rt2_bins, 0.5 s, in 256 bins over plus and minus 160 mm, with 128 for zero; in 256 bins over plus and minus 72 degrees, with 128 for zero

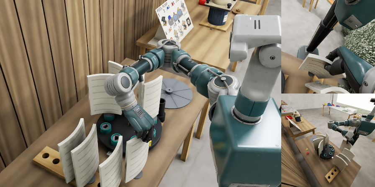R 314 -155 1005, 0 0 -100, -83 56 0, 5, tips 14 37 124, 24 57 126, 6 57 125, -11 42 56, -22 41 51. Base. Camera 337 551 1801, -1 -76 -64, -100 -3 4

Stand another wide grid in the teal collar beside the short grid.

0 102 60 142 128 128 95 255 128 128 128 128 128 128 128 128 128 128 128 128 128 128 128 128 128 128
